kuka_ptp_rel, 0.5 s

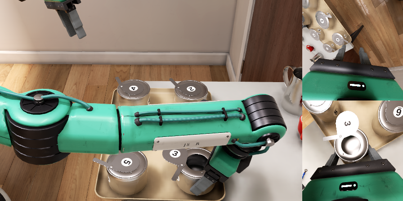R joints 83 66 -86 32 106 -105 37, 518 -753 41, -14 40 -91, 94 34 1, 86. L joints 101 -14 -84 71 92 -77 82, 528 -298 202, 14 -31 -94, 9 95 -30, 44. Torso joints 522. Camera 74 -1050 663, 54 56 -63, 72 -69 0

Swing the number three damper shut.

R: PTP_REL {A1 9.85, A2 4.54, A3 -1.40, A4 13.00, A5 0.44, A6 -4.38, A7 13.42}
R: GRIP(75.7)
L: PTP_REL {A1 -0.10, A2 -0.04, A3 0.23, A4 -0.07, A5 -0.17, A6 -0.21, A7 -0.03}
